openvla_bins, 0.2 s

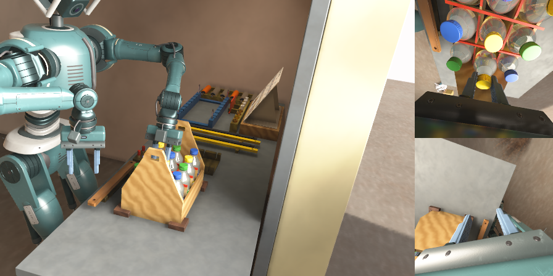R -343 85 1048, -12 91 40, -96 0 -29, 56. L -158 85 1231, -19 98 7, 96 20 -18, 29. Base. Camera 1539, 12 -91 -40

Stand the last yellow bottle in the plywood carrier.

128 128 128 128 128 128 130 126 142 134 128 128 128 53 128 128 128
